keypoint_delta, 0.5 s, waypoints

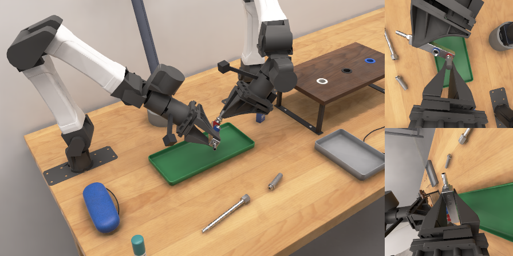R 22 660 837, 82 56 -11, -57 81 -16, 22. L 54 637 926, -56 81 -16, -18 6 98, 12. Camera 767, -3 59 80, 100 5 0

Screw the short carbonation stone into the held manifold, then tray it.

R500500500495507498506491502 L500500500518508479481489516
